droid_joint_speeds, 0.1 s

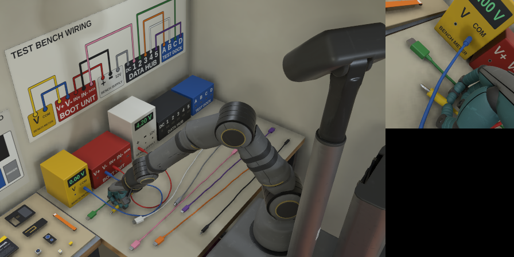R joints -39 25 -15 113 -33 12 59, 492 189 -4, -5 5 -100, 100 1 -5, 0, tips 15 33 89, 17 45 90, 6 36 60. Torso joints 502. Base. Camera -226 787 995, 48 -64 -61, -79 -61 2

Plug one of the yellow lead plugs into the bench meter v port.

[0.00, 0.00, 0.00, 0.00, 0.00, 0.00, 0.00, 1.00, 0.000, 0.000, 0.000, 0.000, 0.000, 0.000, 0.000, 0.001, -0.017, 0.000, 0.000, 0.000, 0.00]
